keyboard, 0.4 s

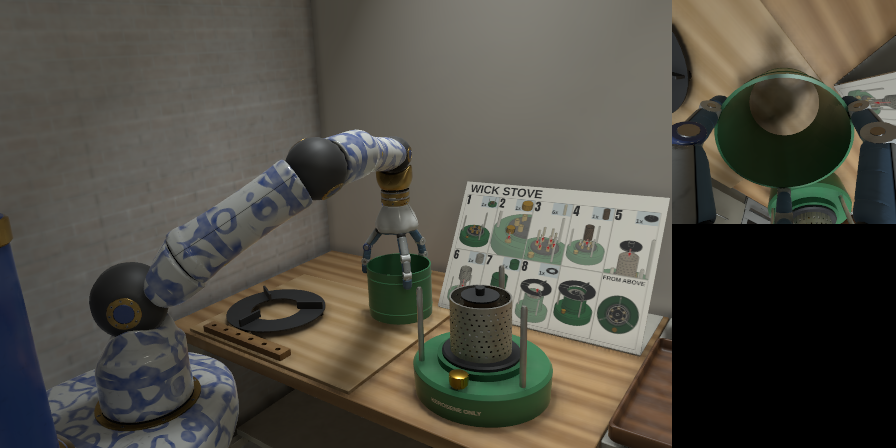R 103 441 1152, 0 100 1, 92 0 -39, 132, tips 0 -74 148, 64 38 147, -64 37 147. Base. Camera 559, -2 27 96, 100 7 0

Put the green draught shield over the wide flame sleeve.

> d22 r78 s56 x15 index 1 -1 0 middle 1 0 0
